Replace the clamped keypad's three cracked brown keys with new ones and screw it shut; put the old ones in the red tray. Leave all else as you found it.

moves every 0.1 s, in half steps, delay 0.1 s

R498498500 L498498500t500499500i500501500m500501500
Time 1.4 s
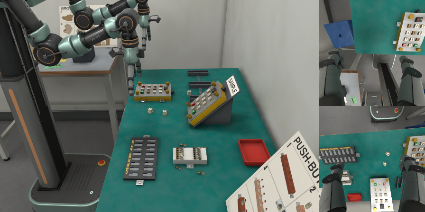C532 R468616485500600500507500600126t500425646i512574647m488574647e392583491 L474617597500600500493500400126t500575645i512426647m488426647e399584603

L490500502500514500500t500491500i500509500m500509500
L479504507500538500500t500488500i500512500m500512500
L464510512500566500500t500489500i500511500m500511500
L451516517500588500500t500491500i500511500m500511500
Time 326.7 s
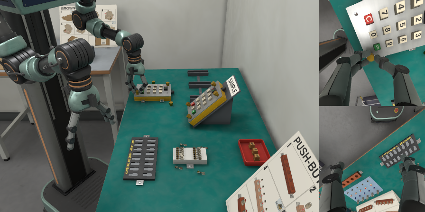C532 R442616409500600500561500579126t500425646i512574647m488574647e383582456 L464654536500600500592500460008t500513645i512489646m488487646e403579585

L498496500500490498500t500498500i500501500m500501500
L498496500500452498500t500501500i500499500m500499500
L498494502500412500500t500502500i500498500m500498500
L498494502500392500500t500503500i500497500m500497500
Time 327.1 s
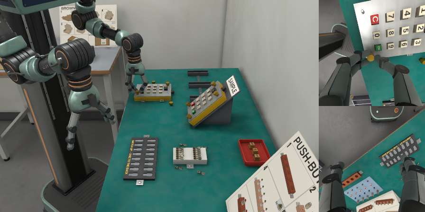C532 R442616409500600500561500579126t500425646i512574647m488574647e383583456 L464653536500600500599500483010t500514645i512488647m488486646e403579585

L497494503500390500500
L497496503498388500500t500501500
L497498503498386500500m500500499
L497500503500386502500t500501500i500497500
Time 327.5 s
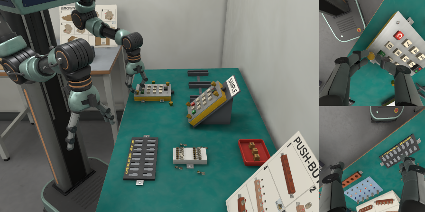C532 R442616409500600500561500579126t500425646i512574647m488574647e383582456 L464652536501600499579500561015t500517645i512486647m488483646e403578586

L497500503500386502500m500499500
L496498501500388500500
L496498501500388500500t500501500
L496498501500388500500
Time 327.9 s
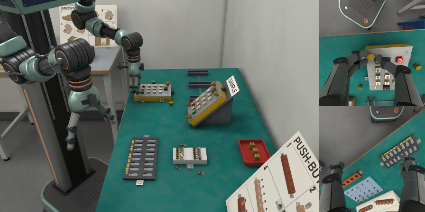C532 R442616409500600500561500579126t500425646i512574647m488574647e383582456 L463652537500600500495500600017t500518645i512483647m488483646e403578586

L496498501500390500500
L496498499500386500500
L498500498500386500500
L498500498500388500500
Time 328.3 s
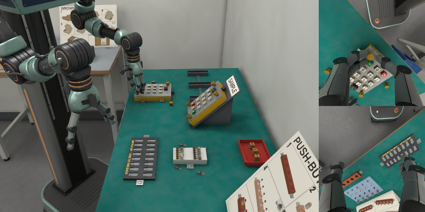C532 R442616409500600500561500579126t500425646i512574647m488574647e383582456 L463652536500600500430500571018t500518645i512483647m488483646e402578585

L498498498498390500500
L500498498500388500500
L500498498500388500500
L500498498500388500500
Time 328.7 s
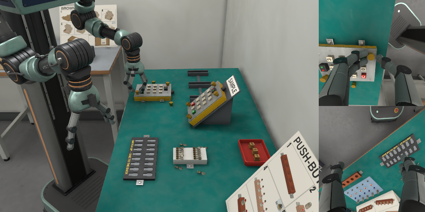C532 R442616409500600500561500579126t500425646i512574647m488574647e383582456 L463652536500600500400500495018t500518645i512483647m488483646e402578585

L498498500500388500500
L500500500500386500500
L500500500500388500500
L500498500500390500500
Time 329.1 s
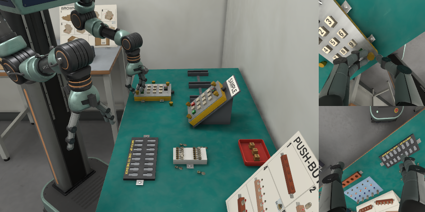C532 R442616409500600500561500579126t500425646i512574647m488574647e383582456 L463653535500600500437500422018t500518645i512483647m488483646e402579584

L500500500500390500500
L502502502500388500500
L500502502500390500500
L500500502500390500500
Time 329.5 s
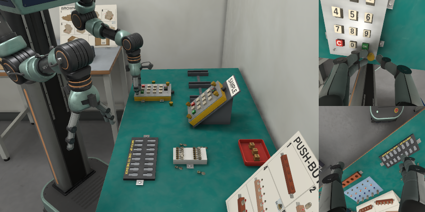C532 R442616409500600500561500579126t500425646i512574647m488574647e383583456 L464653536500600500515500401018t500518645i512483647m488483646e403579584

L498500502500420500500
L498500500500466500500
hold
hold
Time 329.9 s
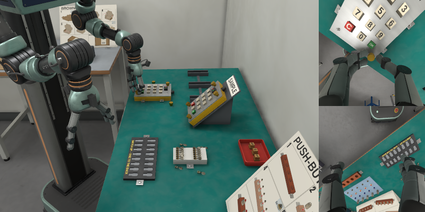C532 R442616409500600500561500579126t500425646i512574647m488574647e383583456 L464653536500600500558500418018t500518645i512483647m488483646e403579584

Lt500499500i500502500m500501500
Lt500496500i500505500m500504500
L500498500500502500500i500505500
L500498500500504500500t500496501i500505500m500504501
L498498502500506498500t500496501i500506500m500504501
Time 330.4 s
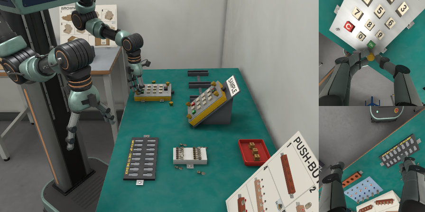C532 R442616409500600500561500579126t500425646i512574647m488574647e383582456 L464653535500600500557500418012t500515645i512486647m488486646e403579584

L498498500500516498500t500499500i500502499m500501500
L498500500500554500500t500497498i500503498m500503498
L498500500500590500500t500493496i500505497m500505497
L496498501500610500500t500492496i500507497
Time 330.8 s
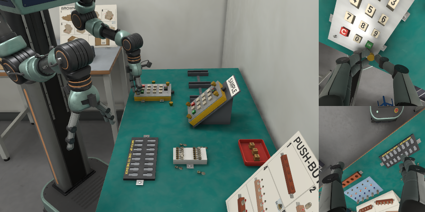C532 R442616409500600500561500579126t500425646i512574647m488574647e383582456 L464653536500600500531500405010t500514646i512488647m488487646e403579584

L496498501500614500500
L496498501500618498500m500505498
L496498501500618498500t500492497
L497498503500618500500
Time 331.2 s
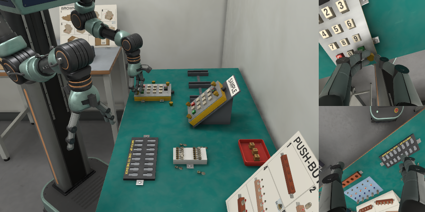C532 R442616409500600500561500579126t500425646i512574647m488574647e383582456 L463653535500600499449500414008t500513645i512489646m488488646e402579584

L497498503500616500500
L498498502500614498500
L498498502500618498500
L498496502500616500500
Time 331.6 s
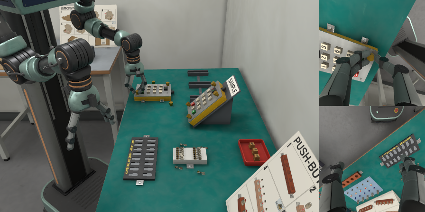C532 R442616409500600500561500579126t500425646i512574647m488574647e383582456 L463653536500600499400500495008t500513645i512489646m488488646e402578585

L498498502502616500500
L500498502500618500500
L500496502500616500500
L500498502500616498500
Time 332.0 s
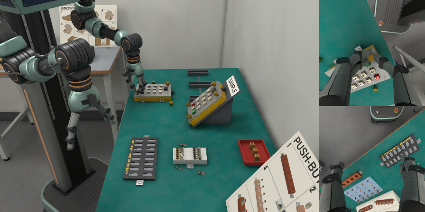C532 R442616409500600500561500579126t500425646i512574647m488574647e383582456 L463653536500600500425500566008t500513645i512489646m488488646e402578585

L500498502500614498500
L500496502500616500500
L500498500500616500500
L502498500500618500500
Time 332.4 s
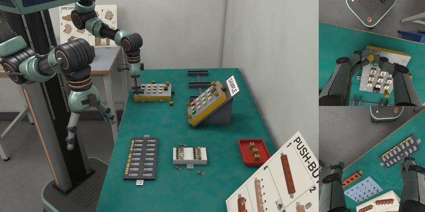C532 R442616409500600500561500579126t500425646i512574647m488574647e383582456 L463653537500600500502500600008t500513645i512489646m488488646e403578586

L502496500500616500500
L500498500502618498500
L500498498502616498500
L500496498500616500500
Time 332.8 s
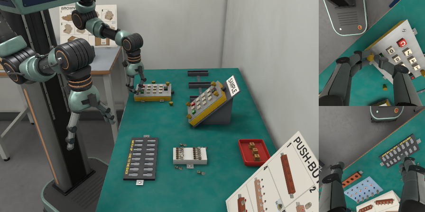C532 R442616409500600500561500579126t500425646i512574647m488574647e383582456 L464654536501600500578500563008t500513645i512489646m488488646e403579585

L500498498500618500500
L500498498500616500500
L498496498500608500500
L498496498500572500500
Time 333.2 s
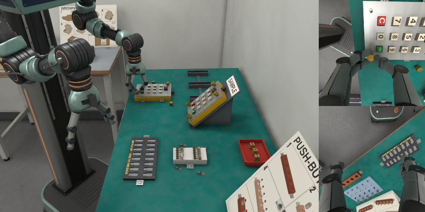C532 R442616409500600500561500579126t500425646i512574647m488574647e383582456 L464653536500600500598500481008t500513645i512489646m488487646e403579585

L498498500500530500500
hold
hold
L498496500500498498500t500494497i500504499
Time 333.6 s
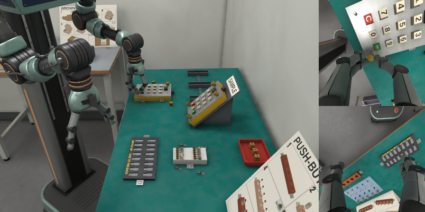C532 R442616409500600500561500579126t500425646i512574647m488574647e383582456 L464654536500600500591500459008t500513645i512489646m488487646e404579585

L498496500500490498500t500497499i500502499m500502499
L498496502500452500500t500501500i500499500m500499500
L498494502500412500500t500502500i500498500m500498500
L498494502500392500500t500503500i500497500m500497500
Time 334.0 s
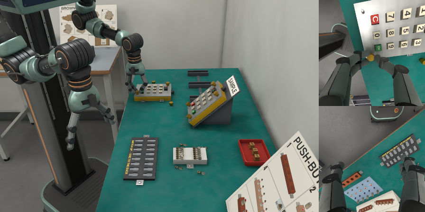C532 R442616409500600500561500579126t500425646i512574647m488574647e383583456 L464653536500600500599500483010t500514645i512488646m488486646e403579585

L497494503500388500500t500503500i500497500
L497496503500390500500m500498500
L497498503498388500500i500498500m500499500
L497500503498386500500t500501500i500498500
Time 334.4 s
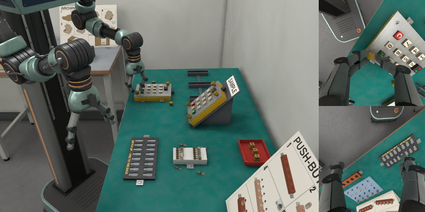C532 R442616409500600500561500579126t500425646i512574647m488574647e383582456 L464652536500600500579500562016t500517645i512484647m488484646e403579585

L497500503500388500500t500501500m500499500
L496498501500390502500t500501500
L496498499500386500500
L496498499500388500500
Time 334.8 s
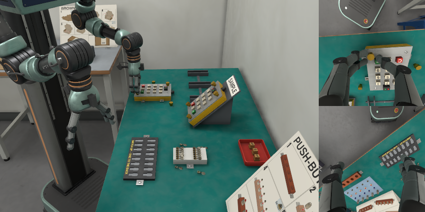C532 R442616409500600500561500579126t500425646i512574647m488574647e383582456 L463652537500600500506500600018t500518645i512483647m488483646e403578586

L496498501498388500500
L498498500498388500500
L498498498500388500500
L498498498500388500500
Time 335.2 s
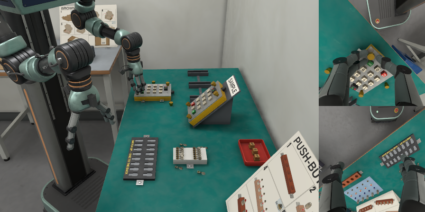C532 R442616409500600500561500579126t500425646i512574647m488574647e383582456 L463652536500600499430500572018t500518645i512483647m488483646e402578586

L498500498500386500500
L498500498500386500500
L498498498500388500500
L500498500500388500500
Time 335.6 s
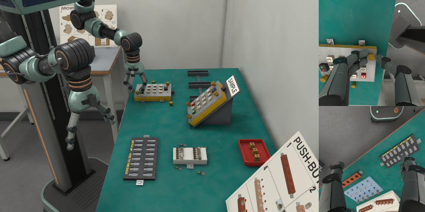C532 R442616409500600500561500579126t500425646i512574647m488574647e383582456 L463653536500600500400500495018t500518645i512483647m488483646e402578585

L500498500500388500500
L500498500500388500500
L500498500500388500500
L500500500500388500500
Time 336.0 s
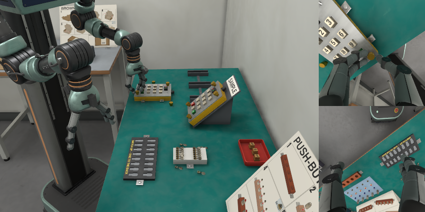C532 R442616409500600500561500579126t500425646i512574647m488574647e383582456 L463652536500600500436500423018t500518645i512483647m488483646e402579584

L500500500500388500500
L502502500500386498500
L500502502500386498500
L500502502500390500500
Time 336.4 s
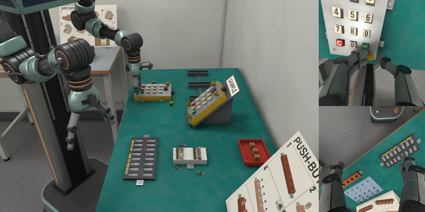C532 R442616409500600500561500579126t500425646i512574647m488574647e383583456 L464653535500600500525500403018t500518645i512483647m488483646e402579584

L500500502500420500500
L498500500500466500500
L498498500
hold
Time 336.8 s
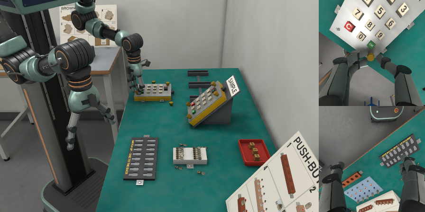C532 R442616409500600500561500579126t500425646i512574647m488574647e383582456 L464653535500600500558500419018t500518645i512483647m488483646e403579584

Lt500499500i500502500m500501500
Lt500495500i500505500m500504500
L498498500500502500500
Lt500495500i500505500m500504500
L498498500500502500500t500495500i500505500m500505500
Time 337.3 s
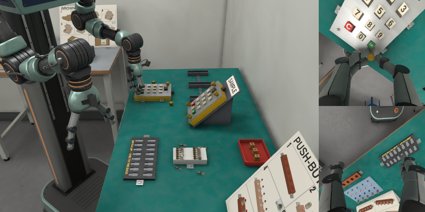C532 R442616409500600500561500579126t500425646i512574647m488574647e383583456 L464653536500600500557500418011t500514646i512487647m488486647e403579584

L498500500500506500500t500501500i500501500m500505500
L498500500498510500500t500497499i500502499m500502499
L498500500498540500500t500494497i500505498m500503498
L498498500500582498500t500491496i500506497m500504497
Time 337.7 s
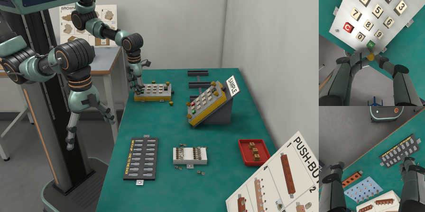C532 R442616409500600500561500579126t500425646i512574647m488574647e383582456 L464653536500600500551500414010t500514646i512487647m488487647e403579584

L496498501500606498500t500494497i500505498m500503498
L496498501500612500500t500494498
L496498501502612500500t500493497i500505498m500505498
L496498501500614498500t500492497i500506498
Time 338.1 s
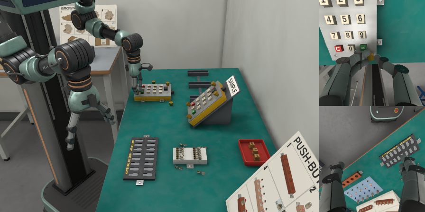C532 R442616409500600500561500579126t500425646i512574647m488574647e383583456 L463653535500600500477500403008t500513645i512488646m488487646e403579584

L497498503500618500500
L497498503500616500500
L498498502500616500500
L499498504500618498500
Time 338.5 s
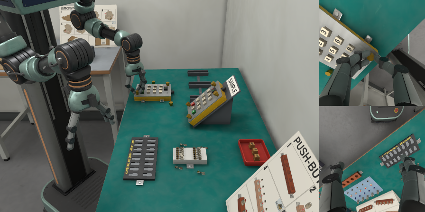C532 R442616409500600500561500579126t500425646i512574647m488574647e383582456 L463653536500600500406500466008t500513645i512488646m488487646e402579584

L499498504500616498500
L498498502500616500500
L500498502500618500500
L500498502500616500500
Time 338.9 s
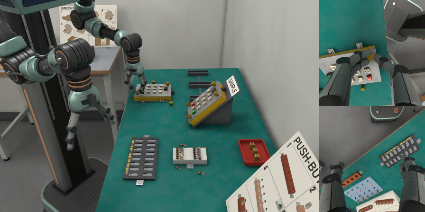C532 R442616409500600500561500579126t500425646i512574647m488574647e383583456 L463653536500600500408500540008t500513645i512489647m488487646e402578585

L500498502500616498500
L500498502500616498500
L500498502500618500500
L502498500500616500500
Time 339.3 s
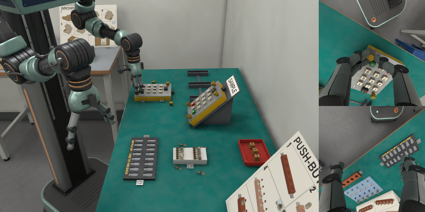C532 R442616409500600500561500579126t500425646i512574647m488574647e383582456 L463653537500600500472501596008t500513645i512489647m488487646e402578586

L502498500500618500500
L500498500500618498500
L500498500500618498500
L500498498500616500500
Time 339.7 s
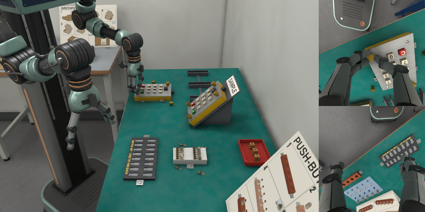C532 R442616409500600500561500579126t500425646i512574647m488574647e383582456 L464653537500600499556500583008t500513645i512489647m488487646e403578586

L500498498500616500500
L500498498500616498500
L498498498500616498500
L498498498502610500500
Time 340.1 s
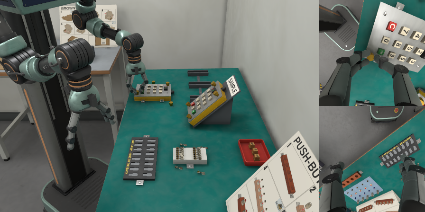C532 R442616409500600500561500579126t500425646i512574647m488574647e383582456 L464653536500600499600500501008t500513645i512489647m488487646e403579585

L498498498502592500500
L498498500500546500500
hold
hold
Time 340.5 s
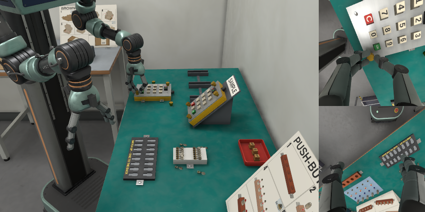C532 R442616409500600500561500579126t500425646i512574647m488574647e383583456 L464653536500600500592500460008t500513645i512488647m488487646e403579585

Lt500495498i500504498m500503499
L498498500500492500500t500498499i500501499m500501499
L498496500500452500500t500501500i500499500m500499500
L498494502500412500500t500502500i500498500m500498500
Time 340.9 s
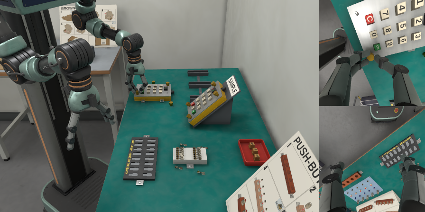C532 R442616409500600500561500579126t500425646i512574647m488574647e383583456 L464653536500600500594500467009t500513645i512488646m488486646e403579585

L497494503500392500500t500503500i500497500m500497500
L497494503500388500500t500503500i500497500
L497496503500390500500i500497500
L497498503500390500500t500502500i500497500
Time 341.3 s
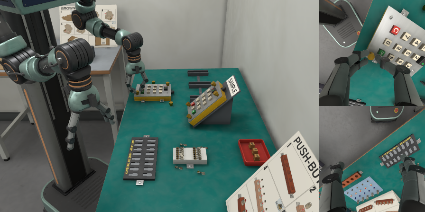C532 R442616409500600500561500579126t500425646i512574647m488574647e383582456 L464652536500600500590500544015t500516645i512485646m488484646e403579585

L497500503500388500500
L498498500498388500500
L496498501498390500500t500501500
L496498501500388500500
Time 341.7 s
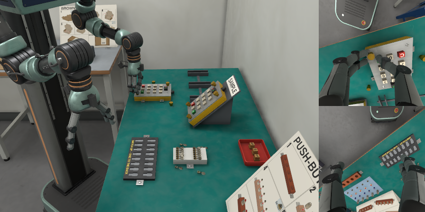C532 R442616409500600500561500579126t500425646i512574647m488574647e383582456 L464652536500600499527501596018t500518645i512483646m488483646e403578586

L496500501500388500500
L498498498500386500500
L498498498500390500500
L498498498500390500500
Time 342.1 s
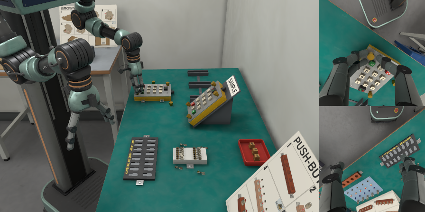C532 R442616409500600500561500579126t500425646i512574647m488574647e383582456 L463652536500600500446500584018t500518645i512483646m488483646e402578586

L498500498500388500500
L498498498500386500500
L498498498500388500500
L498498500500388500500
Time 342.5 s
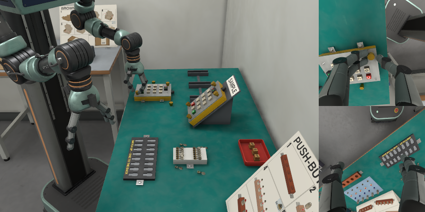C532 R442616409500600500561500579126t500425646i512574647m488574647e383582456 L463652536500600500401500516018t500519645i512483646m488483646e402578585

L500500500500388500500
L500498500500388500500
L500498500500388498500
L500498500500390498500
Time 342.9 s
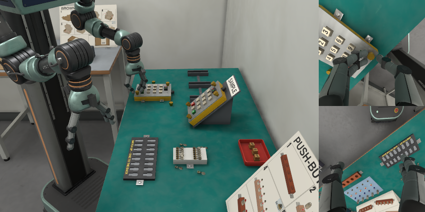C532 R442616409500600500561500579126t500425646i512574647m488574647e383583456 L463652536500600500422500437018t500519645i512483646m488483646e402579584

L500500500498390500500
L500500500498388500500
L500502500500388500500
L500502500500388500500
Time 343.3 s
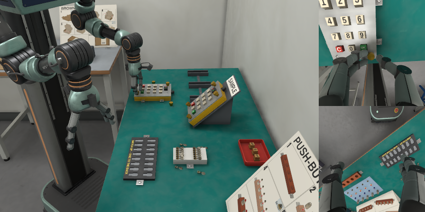C532 R442616409500600500561500579126t500425646i512574647m488574647e383583456 L464653535500600499494499400018t500519645i512483646m488483646e402579585

L500502502500388500500
L500500502500420500500
L500500502500464500500
hold
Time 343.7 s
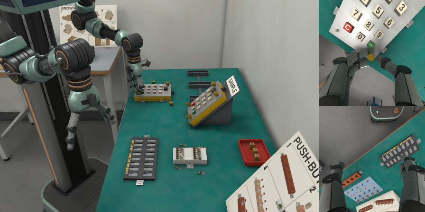C532 R442616409500600500561500579126t500425646i512574647m488574647e383583456 L464653535500600500557500418018t500519645i512483646m488483646e403579584

L498498500
Lt500499500i500501500
Lt500495500i500505500m500504500
L498498500500502500500
Lt500495500i500505500
L498498500500502500500t500495500i500505500m500504500
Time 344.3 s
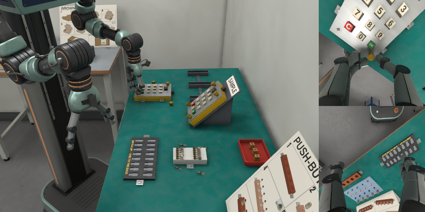C532 R442616409500600500561500579126t500425646i512574647m488574647e383583456 L464653536500600500557500418012t500515645i512486647m488486646e403579584

L498498500500506500500t500499500i500501500m500499500
L498500500500510500500t500496498i500504498m500503499
L498500500500542500500t500491496i500507497m500506498
L498498500500582500500t500488495i500509496m500508497
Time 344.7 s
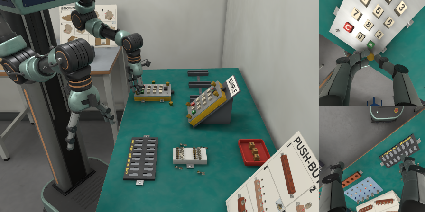C532 R442616409500600500561500579126t500425646i512574647m488574647e383582456 L464653535500600500554500416010t500514646i512487647m488486646e403579584

L496498501500606500500t500489495
L496498501500610500500t500489495i500509497m500508497
L496498501500612500500
L497498503500614498500
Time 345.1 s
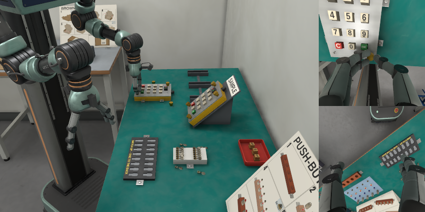C532 R442616409500600500561500579126t500425646i512574647m488574647e383583456 L464653535500600500486500401007t500512645i512489646m488488646e403579584

L497498503500614498500
L497498503500612500500
L497500503500612500500
L498500502500614500500
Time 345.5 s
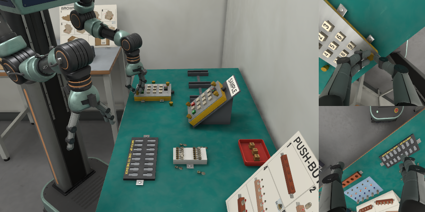C532 R442616409500600500561500579126t500425646i512574647m488574647e383583456 L463653535500600500417500445006t500512645i512489646m488488646e402579584

L499498504500612500500
L499498504500614500500
L500500502500612500500
L500500502500614500500
